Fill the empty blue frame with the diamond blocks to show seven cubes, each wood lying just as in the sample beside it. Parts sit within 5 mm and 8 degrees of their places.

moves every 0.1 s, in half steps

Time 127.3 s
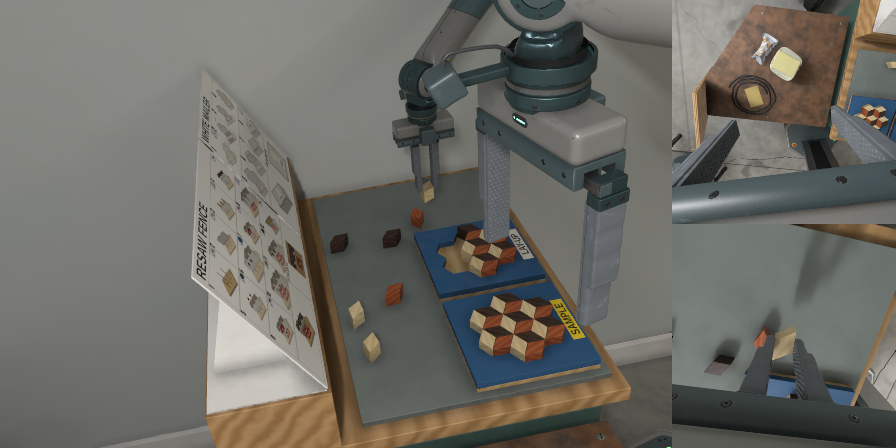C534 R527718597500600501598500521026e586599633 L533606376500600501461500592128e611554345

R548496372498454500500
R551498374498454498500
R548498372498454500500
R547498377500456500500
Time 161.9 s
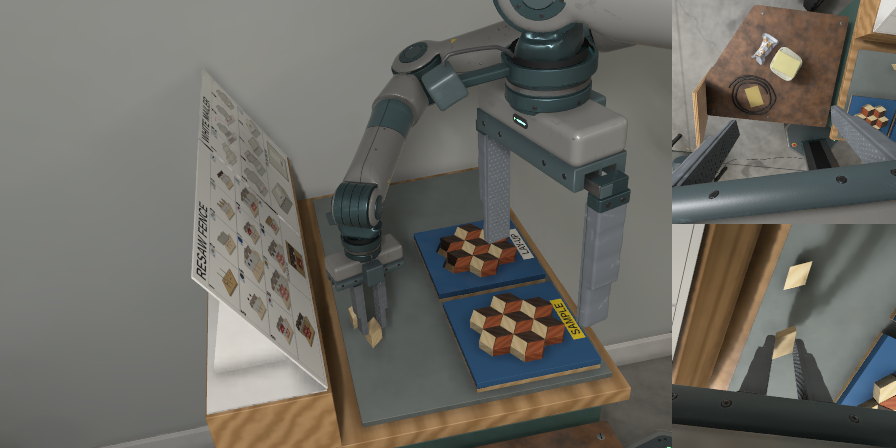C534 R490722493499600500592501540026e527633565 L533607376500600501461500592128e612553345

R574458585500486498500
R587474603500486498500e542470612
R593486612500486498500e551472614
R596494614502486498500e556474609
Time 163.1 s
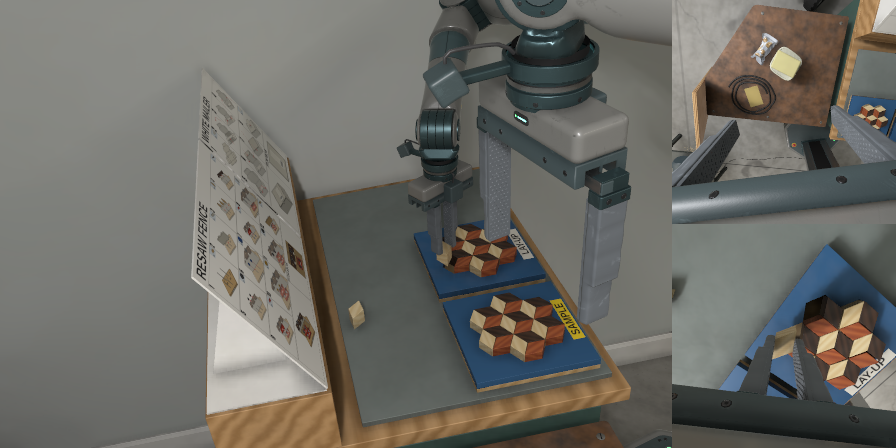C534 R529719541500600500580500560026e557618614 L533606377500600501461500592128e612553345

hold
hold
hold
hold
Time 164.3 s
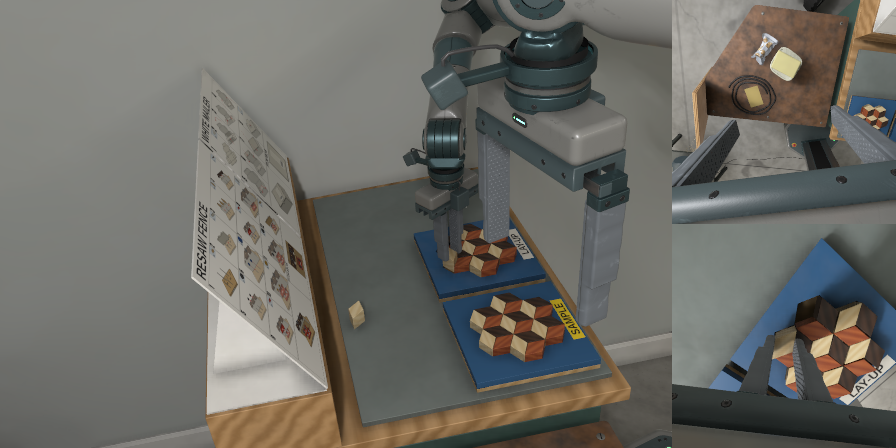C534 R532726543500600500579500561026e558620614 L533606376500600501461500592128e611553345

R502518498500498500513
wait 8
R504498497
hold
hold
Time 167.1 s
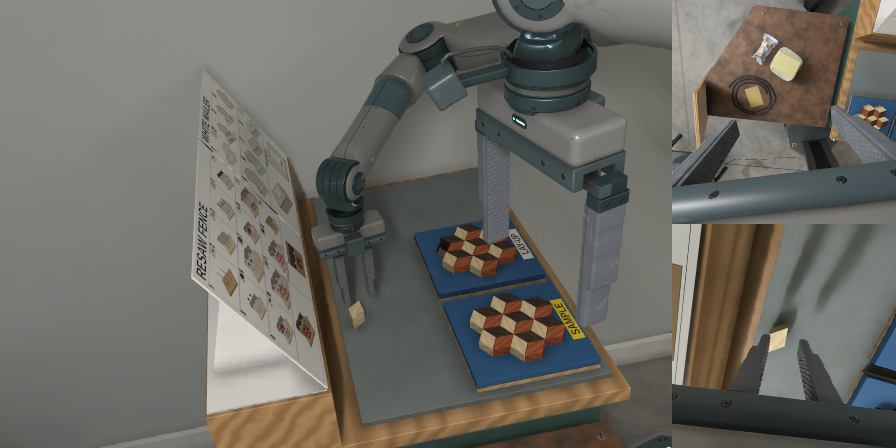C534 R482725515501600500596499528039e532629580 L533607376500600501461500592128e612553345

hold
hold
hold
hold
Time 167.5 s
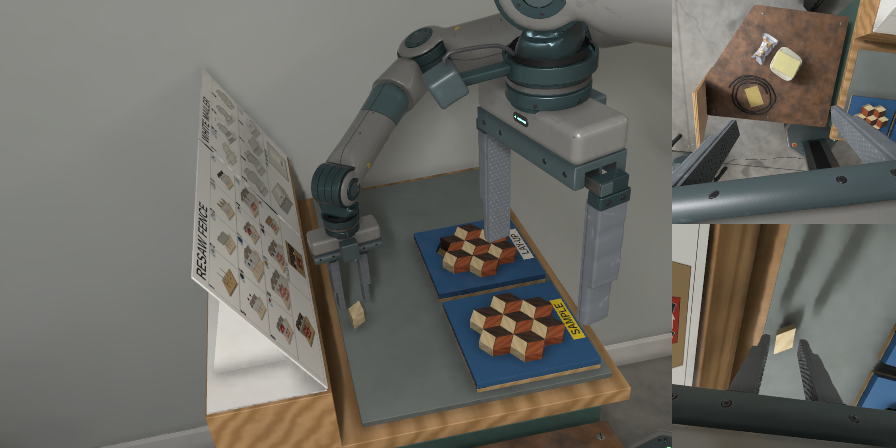C534 R481726514500600500597500526039e531630577 L533606376500600501461500592128e612553345

hold
R504516497
R506530497
R506532499
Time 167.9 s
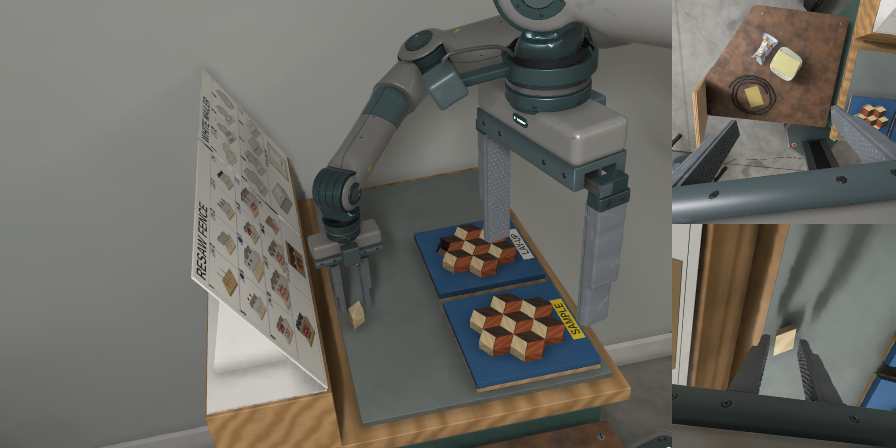C534 R481729513500600500597500526039e531631576 L533606376500600501461500592128e612553345

R504522501
hold
hold
hold
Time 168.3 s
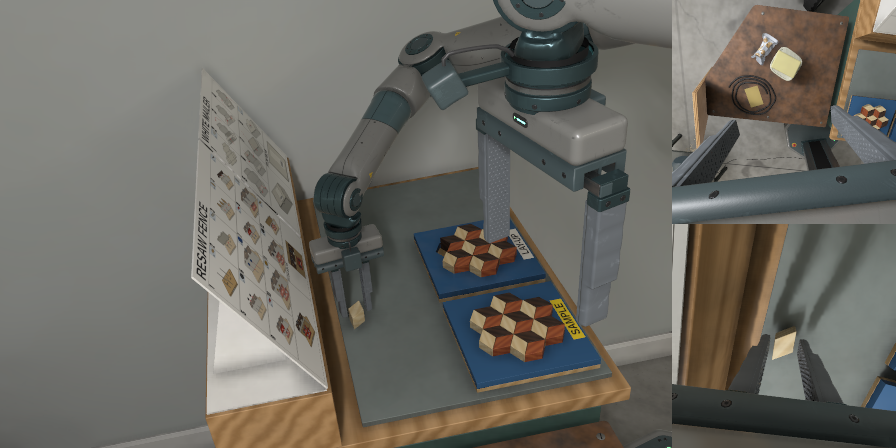C534 R481731514500600500597500526039e532633575 L533606376500600501461500592128e612553345

R502498500498500500475
hold
hold
hold
R502494500
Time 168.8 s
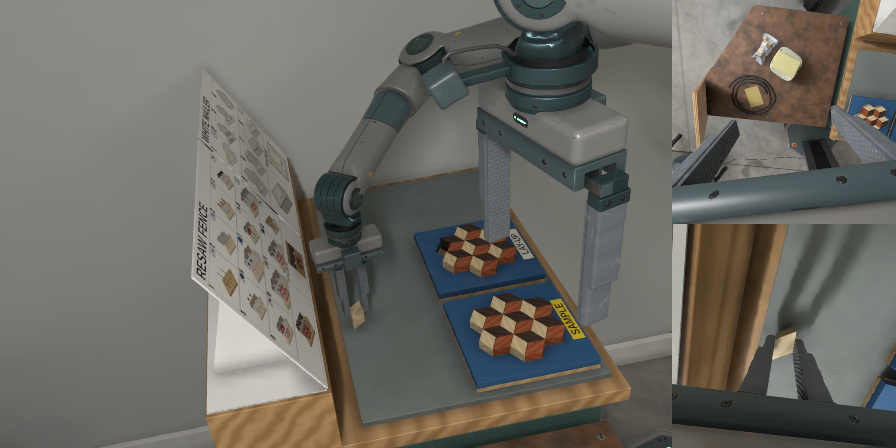C534 R481731514500600500597500526026e532633576 L533606376500600501461500592128e612553345

R504476501500498502500
R507456503500496502500
R519438513500490500500
R534434526500486500500
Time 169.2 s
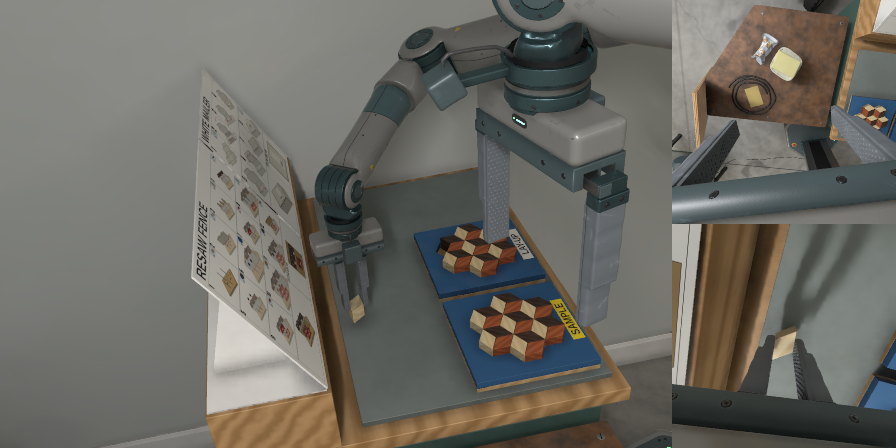C534 R482726514499600500596501528026e532630578 L533607376500600501461500592128e612553345

R559442550502482500500
R579456570502480500500
R596474583500480498500
R601486590500480498500
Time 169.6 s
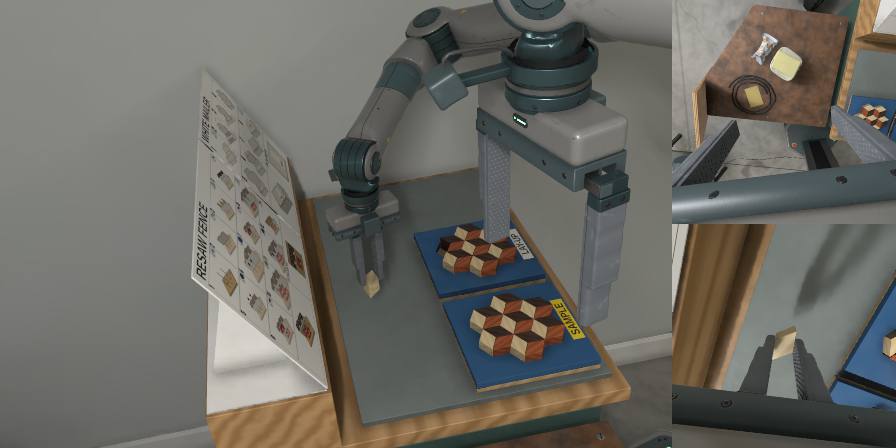C534 R492719523499600500593501538026e538625591 L533606376500600501461500592128e612553345

R604496592500480498500
R603498590500480498500
R605498589500480498500
R605498589502480498500
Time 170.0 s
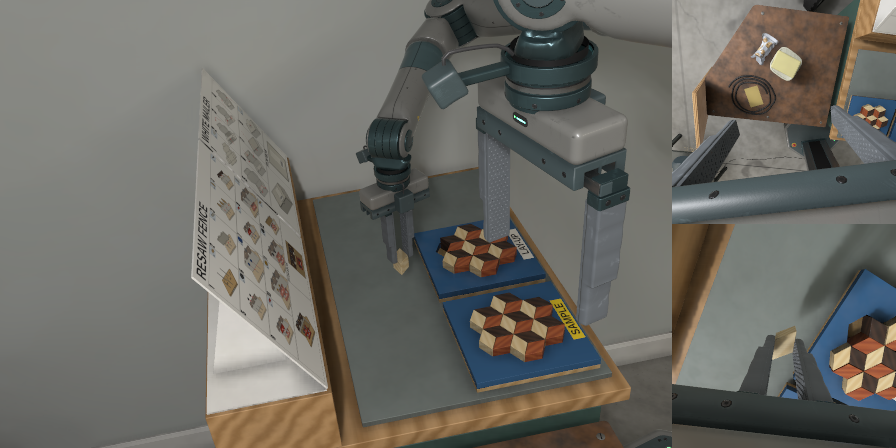C534 R508718538499600500588501548026e550621607 L533606376500600501461500592128e612553345

R605498589502480500500
R603498588500480500500
R588502574500480500500
R566504556500484498500
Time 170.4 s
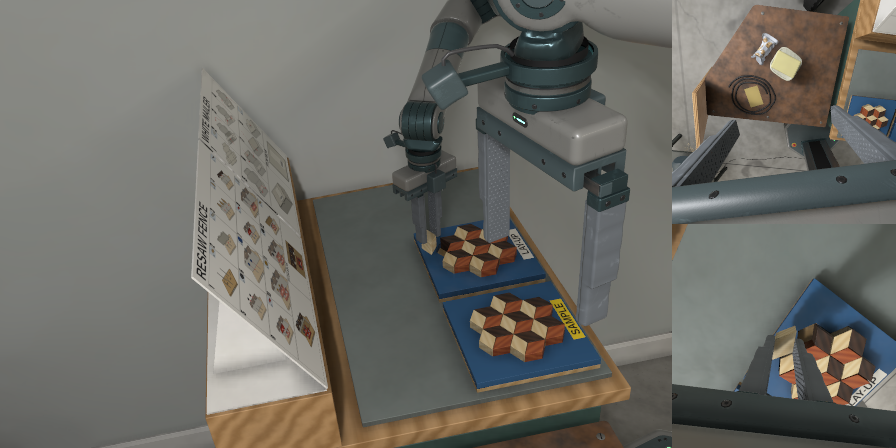C534 R523719552499600500582501557026e563615619 L533606376500600501461500592128e612553345

R541506533
hold
hold
hold
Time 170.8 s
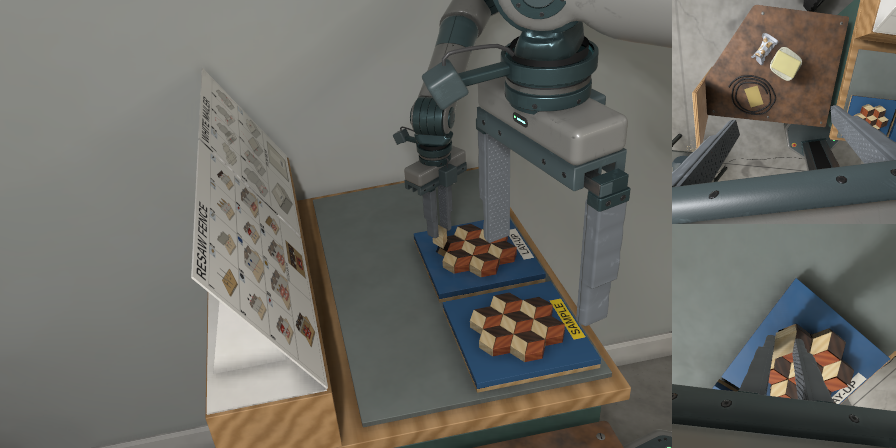C534 R528720556500600500579500561026e566613622 L533606376500600501461500592128e611553345

hold
hold
hold
R504500499
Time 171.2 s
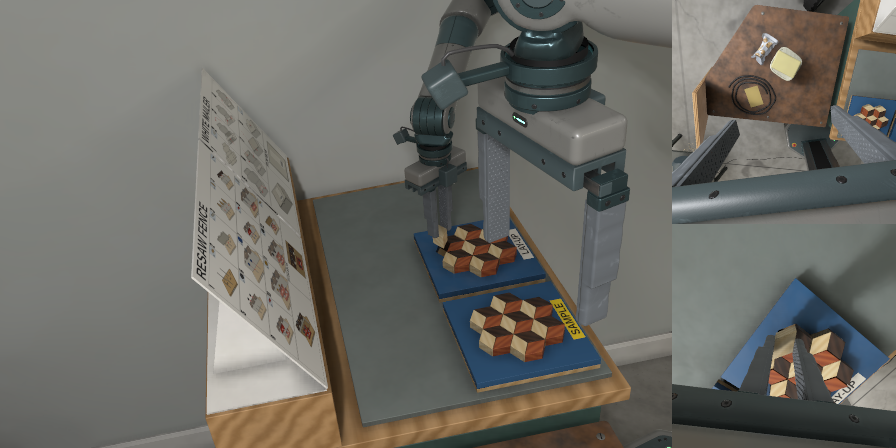C534 R528720556500600500579500561026e566613622 L533606376500600501461500592128e611553345

R506506499
R510516498
R514526497
R512534498500498502500
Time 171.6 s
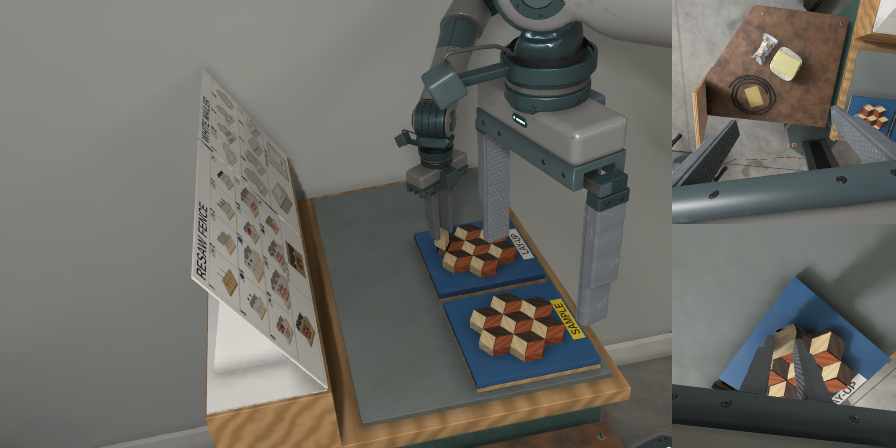C534 R529722556501600500579500561026e566614621 L533606376500600501461500592128e611553345

R506536499
R504528499
R500518500500500500513
hold
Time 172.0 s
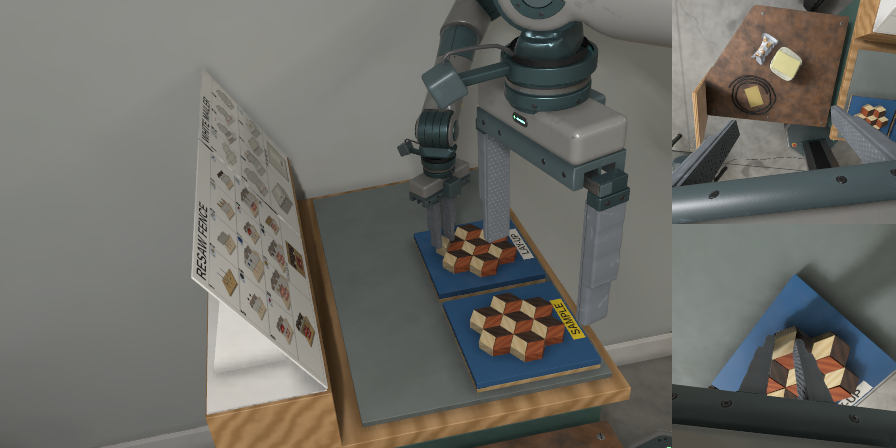C534 R530727556500600500579500561039e565616620 L533606376500600501461500592128e611553345

hold
hold
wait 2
R504478499
R504456499500500500531
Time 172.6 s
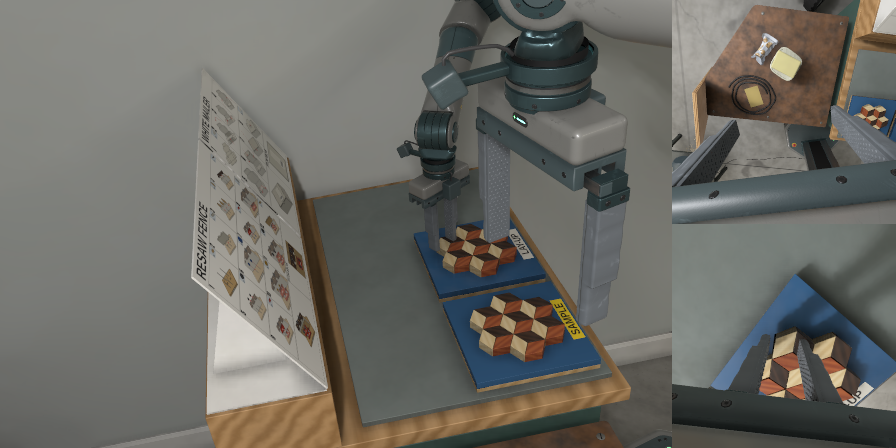C534 R530727556500600500579500561039e565616620 L533606376500600501461500592128e611553345

R502418498
R502386498500500502537
R502362498
R504354499
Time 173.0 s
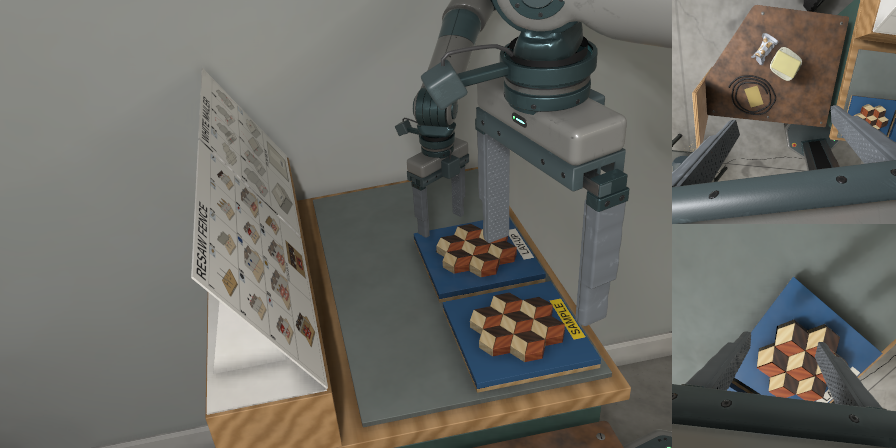C534 R529712556499600500579500561090e569610624 L533606376500600501461500592128e611553345

R504370499
R504394499
R504432499500500498500
hold
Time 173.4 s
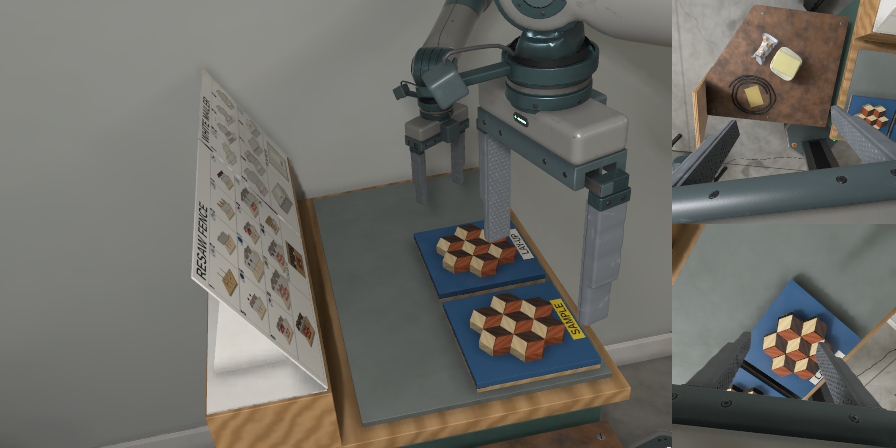C534 R530694556499600500579501561090e573605627 L533606376500600501461500592128e611553345

hold
hold
hold
hold
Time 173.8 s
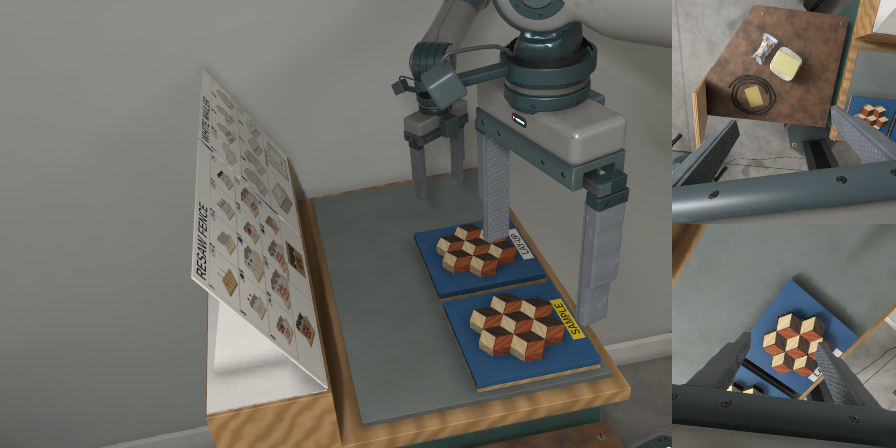C534 R530693556500600500579500561090e574604627 L533606376500600501461500592128e611553345

hold
hold
hold
hold
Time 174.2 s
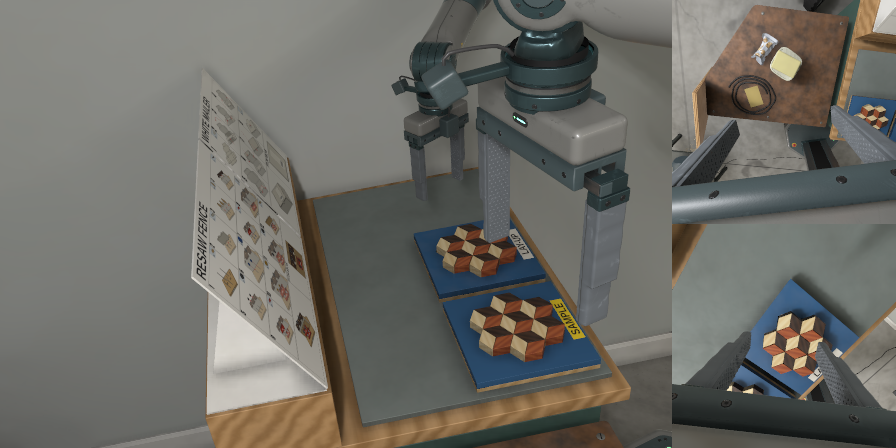C534 R530693556500600500579500561090e573604627 L533606376500600501461500592128e611553345

hold
hold
hold
hold
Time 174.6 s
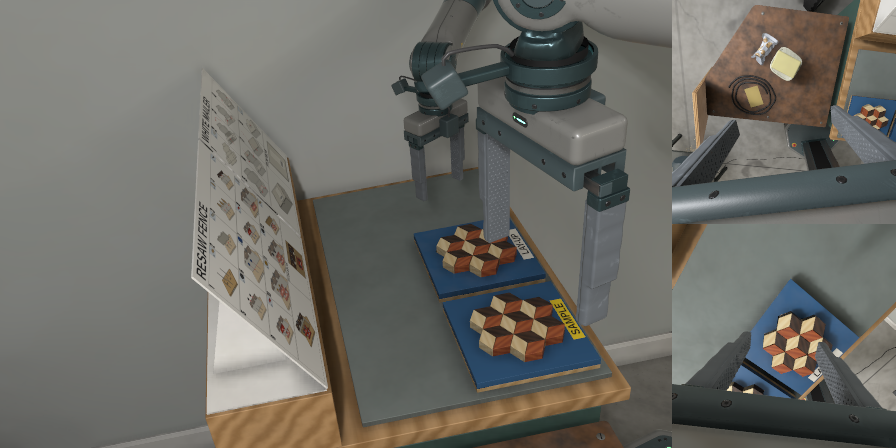C534 R530693556500600500579500561090e573604627 L533606376500600501461500592128e611553345

done
